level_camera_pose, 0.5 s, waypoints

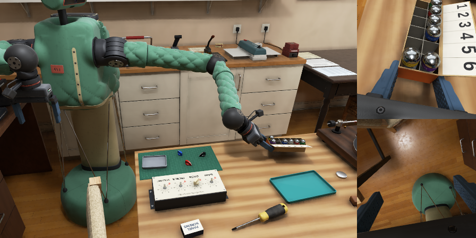R -470 427 752, 0 100 0, -100 0 -5, 110. L 390 630 896, 80 60 -1, -1 0 -100, 51. Camera 677, 0 49 87, 100 0 0
R382607438500600500400500495110 L597657474580560499499500400051

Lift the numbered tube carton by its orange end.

R388607438500600500400500495105 L590655473579560488485500401042
